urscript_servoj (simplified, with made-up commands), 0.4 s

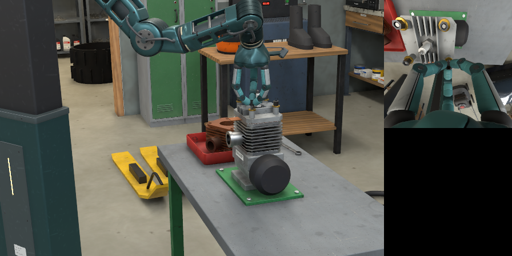R joints 72 35 75 42 -108 101, 297 -430 269, 0 0 -100, -93 -38 0, 8, tips 0 -11 152, 11 7 151, -11 6 152. Torso joints 828. Base. Camera -1030 -1163 664, 78 55 -30, 57 -82 -3
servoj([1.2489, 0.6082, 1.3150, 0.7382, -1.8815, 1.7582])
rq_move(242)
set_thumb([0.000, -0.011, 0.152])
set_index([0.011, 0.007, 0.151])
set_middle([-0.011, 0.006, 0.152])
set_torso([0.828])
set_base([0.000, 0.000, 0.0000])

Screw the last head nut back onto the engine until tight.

servoj([1.2490, 0.6042, 1.2926, 0.7324, -1.8613, 1.7392])
rq_move(255)
set_thumb([0.000, 0.000, 0.146])
set_index([-0.001, -0.001, 0.144])
set_middle([0.002, -0.001, 0.144])
